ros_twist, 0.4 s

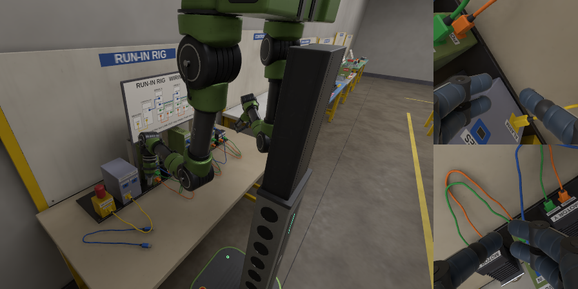R 345 -448 244, 41 8 -91, 41 88 26, 6, tips 0 -12 146, 12 11 146, -12 11 147. L 491 160 135, 31 -10 -94, -75 59 -31, 25, tips 0 21 145, 12 -21 146, -12 -20 146. Base. Camera -254 650 843, 50 -71 -50, -80 -59 5

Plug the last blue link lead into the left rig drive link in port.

right_twist: {linear: {x: 0.000, y: 0.001, z: 0.000}, angular: {x: 0.00, y: 0.00, z: 0.00}}
right_gripper: {position: 0.006}
right_thumb: {thumb_x: 0.000, thumb_y: 0.000, thumb_z: 0.000}
right_index: {index_x: 0.000, index_y: 0.000, index_z: 0.000}
right_middle: {middle_x: 0.000, middle_y: 0.000, middle_z: 0.000}
left_twist: {linear: {x: -0.031, y: 0.120, z: -0.056}, angular: {x: -0.54, y: 0.04, z: 1.22}}
left_gripper: {position: 0.025}
left_thumb: {thumb_x: 0.000, thumb_y: 0.000, thumb_z: 0.000}
left_index: {index_x: 0.000, index_y: 0.000, index_z: 0.000}
left_middle: {middle_x: 0.000, middle_y: 0.000, middle_z: 0.000}
cmd_vel: {linear: {x: 0.000, y: 0.000}, angular: {z: 0.000}}
